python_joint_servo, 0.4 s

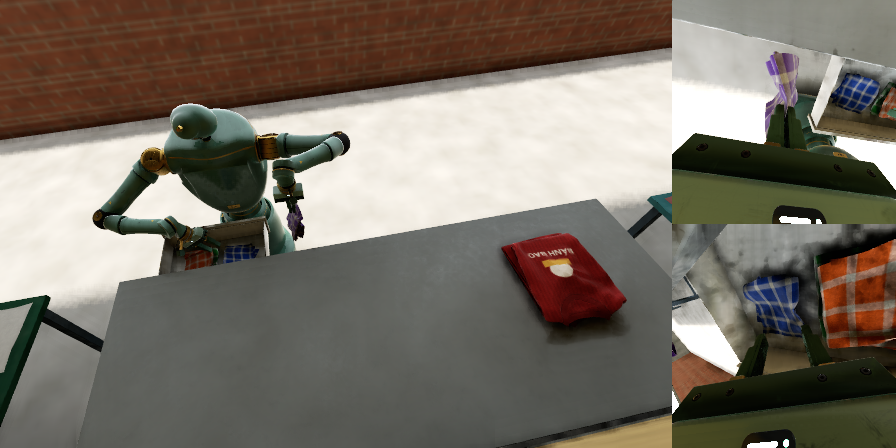R joints 70 53 -76 132 -127 69 57, 391 -83 770, 1 57 -82, -5 -82 -57, 48. L joints 135 69 -99 126 152 -122 99, 417 298 970, 0 0 -100, -1 -100 0, 3. Torso joints 185. Base. Camera 1302 377 1955, -62 7 -78, 16 99 -4
right.servo_j([1.215, 0.926, -1.328, 2.305, -2.209, 1.203, 1.002])
right.gripper.move(0.048)
left.servo_j([2.364, 1.203, -1.728, 2.199, 2.645, -2.136, 1.731])
left.gripper.move(0.003)
torso.move(0.185)
base.move(0.000, 0.000, 0.000)

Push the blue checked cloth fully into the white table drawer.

right.servo_j([1.139, 0.882, -1.367, 2.238, -2.236, 1.075, 0.959])
left.servo_j([2.364, 1.249, -1.732, 2.174, 2.649, -2.177, 1.690])
left.gripper.move(0.000)
